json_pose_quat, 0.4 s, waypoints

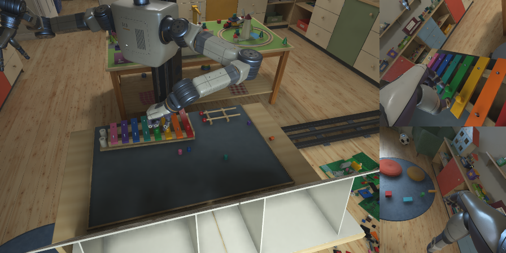R 536 -321 251, 0 0 -100, 100 0 0, 96, tips 15 -12 123, 21 106 124, 4 106 125, -13 107 122, -28 104 102. L 447 333 98, 1 -5 -100, -21 98 -5, 13, tips 15 -27 124, 15 -67 126, 6 -43 74, -10 -40 65, -22 -39 59. Base. Camera 1007 771 720, -66 -36 -66, -48 88 0
{"right": {"position": [0.536, -0.321, 0.251], "rotation": [0.000, 0.707, 0.707, 0.000], "gripper": 0.096, "thumb": [0.015, -0.012, 0.123], "index": [0.021, 0.106, 0.124], "middle": [0.004, 0.106, 0.125], "ring": [-0.013, 0.107, 0.122], "little": [-0.028, 0.104, 0.102]}, "left": {"position": [0.447, 0.333, 0.098], "rotation": [0.002, -0.107, 0.994, -0.027], "gripper": 0.013, "thumb": [0.015, -0.027, 0.124], "index": [0.015, -0.067, 0.126], "middle": [0.006, -0.043, 0.074], "ring": [-0.010, -0.040, 0.065], "little": [-0.022, -0.039, 0.059]}, "base": [0.000, 0.000, 0.000]}

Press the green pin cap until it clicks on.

{"left": {"position": [0.447, 0.341, 0.089], "rotation": [0.001, -0.106, 0.994, -0.027], "middle": [0.006, -0.044, 0.073], "little": [-0.021, -0.039, 0.059]}}
